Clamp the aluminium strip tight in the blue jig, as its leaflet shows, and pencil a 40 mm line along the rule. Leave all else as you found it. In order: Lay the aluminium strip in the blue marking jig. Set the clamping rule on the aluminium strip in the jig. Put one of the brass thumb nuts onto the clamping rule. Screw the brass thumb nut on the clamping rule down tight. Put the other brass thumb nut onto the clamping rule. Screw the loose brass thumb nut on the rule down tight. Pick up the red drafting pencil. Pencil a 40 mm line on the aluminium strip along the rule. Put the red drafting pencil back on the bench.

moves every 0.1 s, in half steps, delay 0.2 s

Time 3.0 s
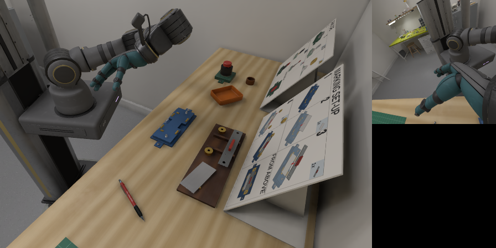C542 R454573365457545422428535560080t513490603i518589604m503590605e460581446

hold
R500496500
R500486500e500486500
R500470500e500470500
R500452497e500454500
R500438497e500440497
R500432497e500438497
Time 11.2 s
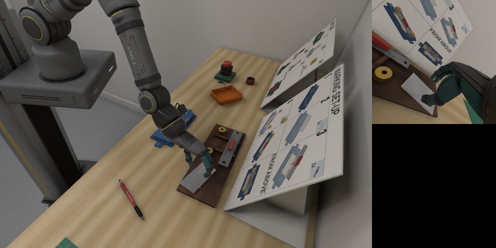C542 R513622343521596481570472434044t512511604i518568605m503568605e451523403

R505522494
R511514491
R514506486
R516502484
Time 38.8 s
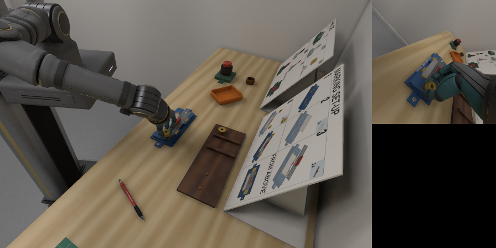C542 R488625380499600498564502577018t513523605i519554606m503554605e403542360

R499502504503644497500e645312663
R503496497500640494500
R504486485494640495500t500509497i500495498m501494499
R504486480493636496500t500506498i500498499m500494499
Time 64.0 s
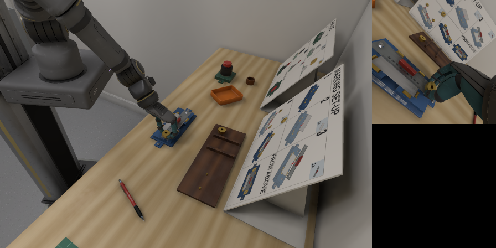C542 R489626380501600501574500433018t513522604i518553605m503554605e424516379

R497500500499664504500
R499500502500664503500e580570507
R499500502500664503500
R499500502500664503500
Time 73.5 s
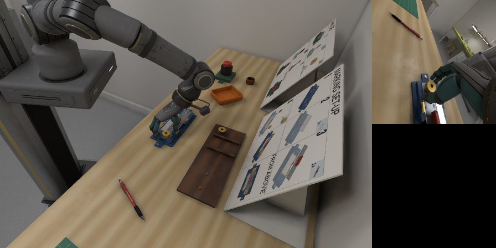C542 R488626379500600500404500473036t513515604i518564605m504563605e447539382

R517438504497474497500
R532444506494452495500
R546460510491432492500
R553474511489420491500
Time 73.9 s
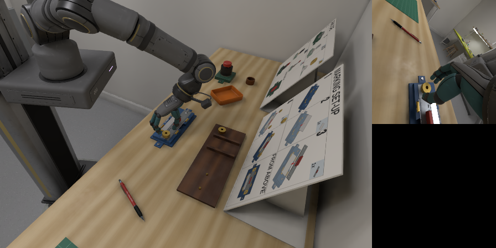C542 R490620380500600499405500467036t513515604i518564605m504563605e446536382

R556482511488416490500
R559484510488414490500
R559486510489412491500e496476515
R559486510488412493500
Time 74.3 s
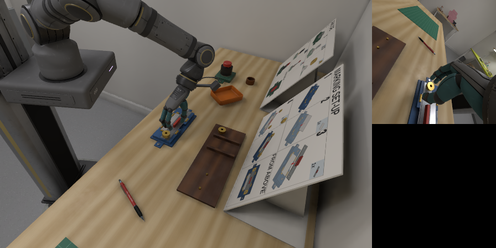C542 R498616381507600495429501430036t513515604i518564605m504563605e446530387

R559488510490412494500
R561490512491412495500
R562494510493412499500
R562498510493410502500
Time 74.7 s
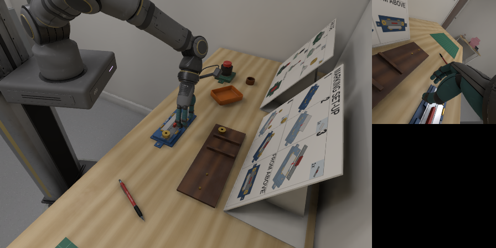C542 R506614382512599494461499408036t513515604i518564605m504563605e446527388

R563504509495410503500
R563508509495412506500
R565510507495412509500e493508484
R565512507497412510500
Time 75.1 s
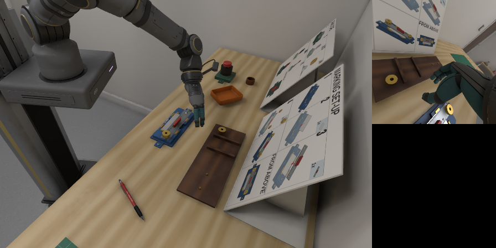C542 R516614384513599496506496400036t513515604i518564605m504563605e445525389

R565512507495412512500
R565514507497412513500
R563514506497414513500
R560512506498418512500
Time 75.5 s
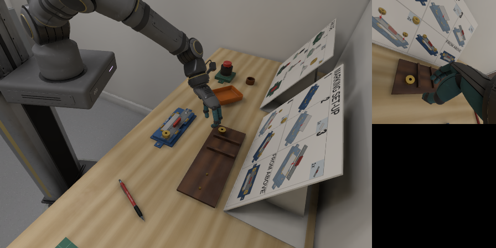C542 R525616385508600499550495413036t513515604i518564605m504563605e444526387

R551510504499430510500
R541506503499444507500
R528504500499464504500
hold
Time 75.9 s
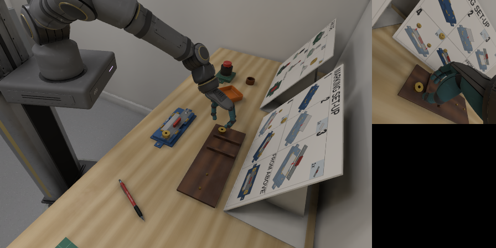C542 R533618387501600500580499440036t513515604i518564605m504563605e445530385

hold
hold
hold
hold
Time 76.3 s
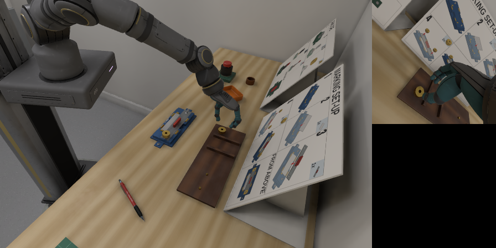C542 R536618387500600500587500450036t513515604i518564605m504563605e445532384

R496518505
R494536510502500501500
R493546512e511526496
R495546509
R496542505
